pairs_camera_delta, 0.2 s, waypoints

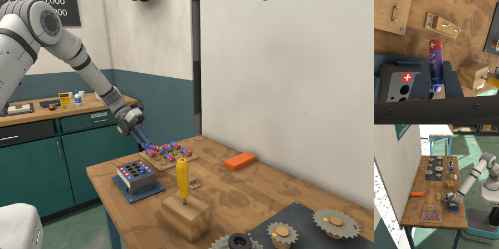R -147 69 843, 62 77 -14, 59 -58 -56, 17. Camera 446, -3 -95 -31

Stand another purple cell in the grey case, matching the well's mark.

position x=-8 y=+0 z=-27 rotation rx=-17.0 ry=-24.4 rz=+0.5 grip=-17
